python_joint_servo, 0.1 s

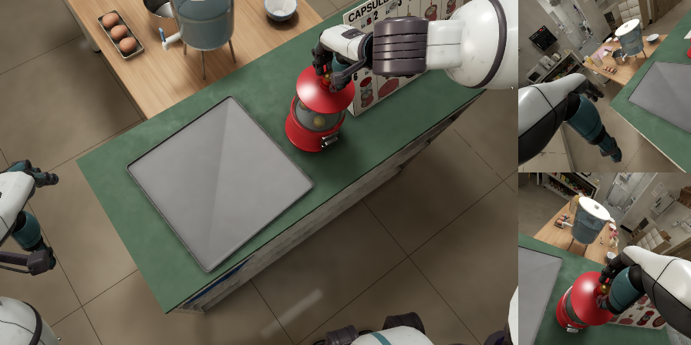R joints 150 20 -97 103 78 -78 77, 721 122 256, 0 -2 -100, 99 14 -1, 29, tips 21 33 153, 34 83 154, 8 83 154. L joints 29 76 56 102 82 -105 0, 493 696 326, 0 0 -100, -100 0 0, 119, tips 21 14 152, 30 -130 154, 6 -130 154. Torso joints 337. Camera 271 401 962, 34 -10 -93, -21 -98 3
right.servo_j([2.611, 0.349, -1.700, 1.796, 1.369, -1.353, 1.347])
right.gripper.move(0.029)
right.move_thumb(0.021, 0.033, 0.153)
right.move_index(0.034, 0.083, 0.154)
right.move_middle(0.008, 0.083, 0.154)
left.servo_j([0.507, 1.323, 0.975, 1.778, 1.435, -1.836, 0.002])
left.gripper.move(0.119)
left.move_thumb(0.021, 0.014, 0.152)
left.move_index(0.030, -0.130, 0.154)
left.move_middle(0.006, -0.130, 0.154)
torso.move(0.337)

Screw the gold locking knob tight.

right.servo_j([2.542, 0.430, -1.640, 1.792, 1.443, -1.163, 0.916])
right.gripper.move(0.031)
right.move_thumb(0.022, 0.033, 0.153)
right.move_index(0.033, 0.084, 0.154)
right.move_middle(0.009, 0.084, 0.154)
left.servo_j([0.506, 1.325, 0.974, 1.777, 1.434, -1.835, 0.001])
